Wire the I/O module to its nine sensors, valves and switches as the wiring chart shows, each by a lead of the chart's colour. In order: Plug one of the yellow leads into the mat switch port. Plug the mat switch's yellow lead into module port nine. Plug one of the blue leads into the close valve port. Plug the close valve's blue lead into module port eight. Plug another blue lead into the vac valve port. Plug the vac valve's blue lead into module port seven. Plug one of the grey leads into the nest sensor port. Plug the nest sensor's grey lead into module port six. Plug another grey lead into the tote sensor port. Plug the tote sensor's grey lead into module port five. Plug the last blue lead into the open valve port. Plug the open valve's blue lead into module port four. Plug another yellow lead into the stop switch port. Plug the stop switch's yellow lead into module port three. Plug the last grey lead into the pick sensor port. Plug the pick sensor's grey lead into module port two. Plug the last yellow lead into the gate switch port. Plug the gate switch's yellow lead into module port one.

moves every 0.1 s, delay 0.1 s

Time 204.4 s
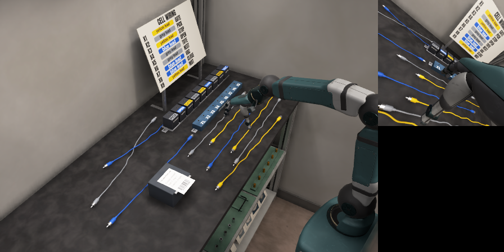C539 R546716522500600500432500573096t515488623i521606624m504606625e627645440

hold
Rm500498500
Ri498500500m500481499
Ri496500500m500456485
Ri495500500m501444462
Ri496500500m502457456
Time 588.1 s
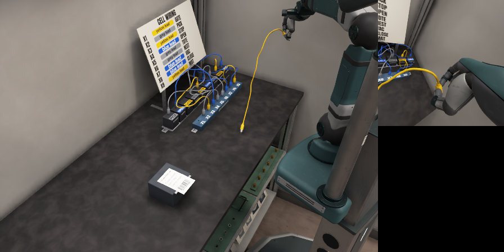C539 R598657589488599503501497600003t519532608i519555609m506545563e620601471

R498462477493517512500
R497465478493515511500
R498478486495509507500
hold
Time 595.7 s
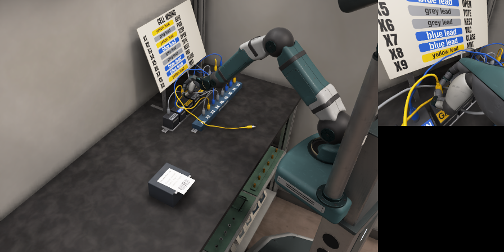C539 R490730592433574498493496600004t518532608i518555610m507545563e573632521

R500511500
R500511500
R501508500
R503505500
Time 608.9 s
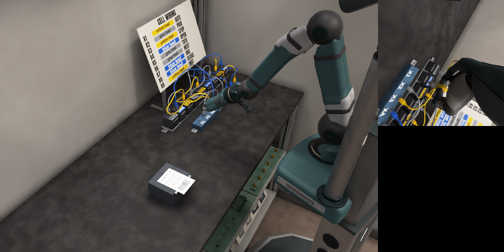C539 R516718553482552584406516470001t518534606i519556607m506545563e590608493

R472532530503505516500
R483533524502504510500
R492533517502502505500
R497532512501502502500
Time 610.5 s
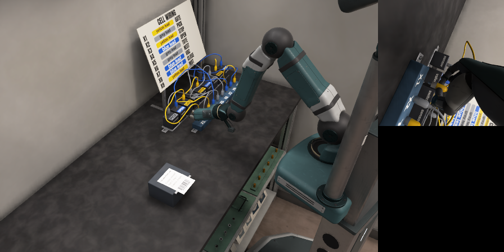C539 R507739566480546587403500477002t519534606i520557608m506546563e569628511

R498509500
R500507500
R501505500
R501503500
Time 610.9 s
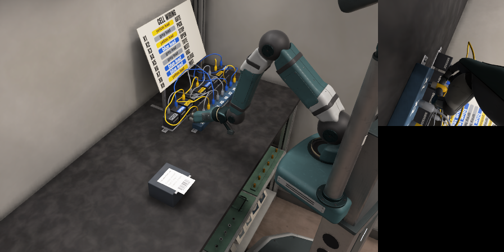C539 R507742566480546587403500477002t519534606i520557608m506546563e567631512

Rt501509496i501490495
R501502500t501510495i501488493
Rt502512494i502487492
Rt502514492i501485490
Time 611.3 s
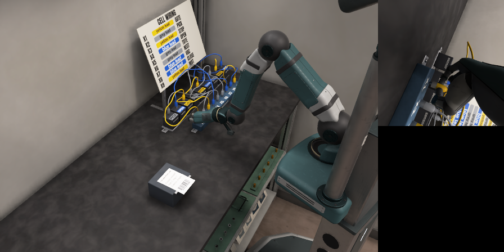C539 R507742566480545587403500477002t519534606i523557609m506546563e567631512

Rt502516491i499483488
hold
Ri503484489
Rt503515492i503484490
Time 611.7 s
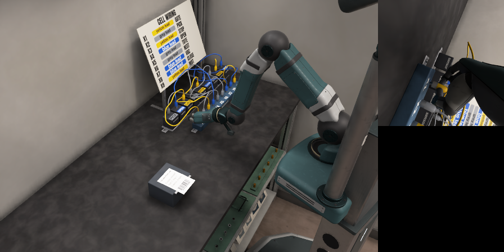C539 R507743566480546587403500477002t518534606i519557608m506546563e567631512

Rt503516491i503483489
Rt503514493i503486491
Rt503516491i504484489
hold
R501501500
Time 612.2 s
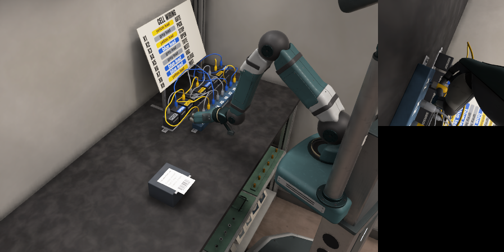C539 R507743566480546587403500477002t518534606i518556608m506546563e567631512

R501503500
R501507500
R501510500
R501512500
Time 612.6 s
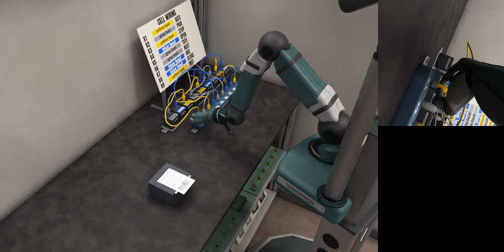C539 R507743565480545587403500477002t518534606i518557608m506546563e567632513

hold
hold
R501502500
R501498500
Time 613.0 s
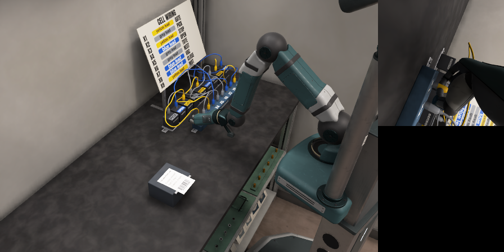C539 R507745565480545587403499477002t517534606i518557608m506546563e566633513

R501497500
Rt502516491
hold
hold
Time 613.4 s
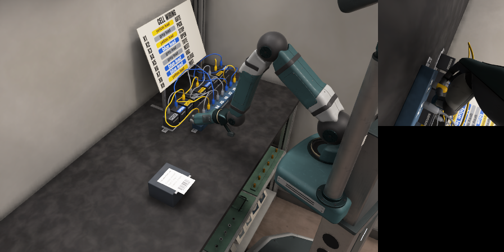C539 R507745565480546587403500477002t518534606i518557608m506546563e566632513

Rt501509495i502490494
Rt500501500i500499500
Rt500498500i500502500
Rt500496500i500504500
Rt499491500i499510499m500499502
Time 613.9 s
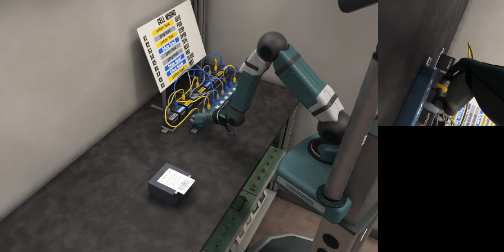C539 R508744565480546587403500477004t518533606i518559609m506546563e566632513

Rt499490500i499513499m500498506
Rt499494500i499509499m500498507
Rt499499500i499503500m500499507
R501499495500499500500m500500506
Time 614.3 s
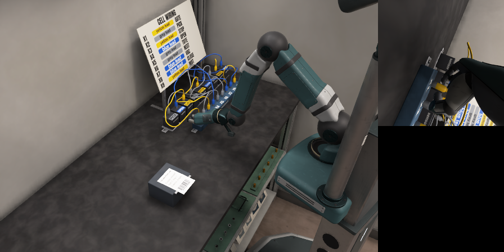C539 R508744565480546587403500477018t517524606i517570607m506543569e566632513

R504494485500498500500t500501500
R506487475500496500500i500499500
R507479470500496500500m500500501
R510470470500496499500
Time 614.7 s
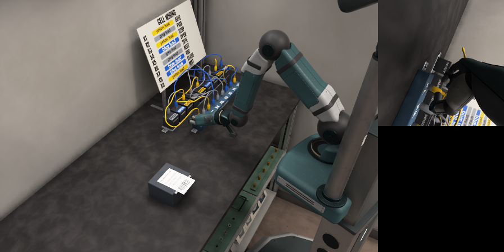C539 R509740558477546586404500474017t517525606i517569608m506543573e569626507

R516462474500496498500
R524459485501499496500
R533463505501503494500
R539470522500507492500
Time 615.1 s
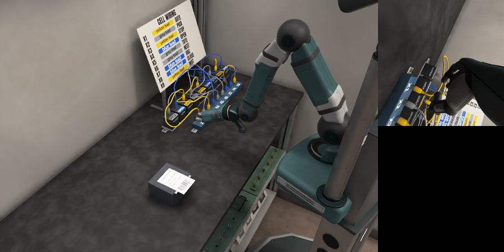C539 R516727549475546585405503470016t517525606i517569608m506543574e580615499

R542475532500509491500
R542477535499510491500
R543478536499510491500
R544478538499510490500
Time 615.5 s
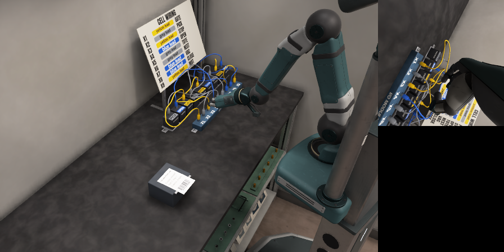C539 R535714561492548587403516483016t517525606i517569608m506543574e601605491

R544478538498510490500
R536481531498508493500
R521490518499505496500
hold
